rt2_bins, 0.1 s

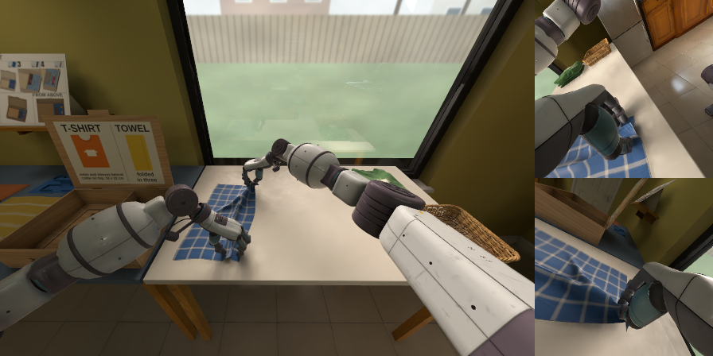R 948 82 47, 5 17 -98, 29 94 18, 0, tips 23 52 151, 30 69 154, 6 65 152. L 596 128 20, -1 0 -100, -5 100 0, 33, tips 22 -33 152, 30 -86 154, 5 -88 154. Base. Head 0 35. Camera 232 0 582, 82 0 -57, 0 -100 0

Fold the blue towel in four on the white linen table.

0 128 128 128 128 128 128 255 128 128 128 128 128 128 128 128 128 128 128 128 128 128 128 251 128 127 128 128 129 128 128 128 128 128 128 128 128 128
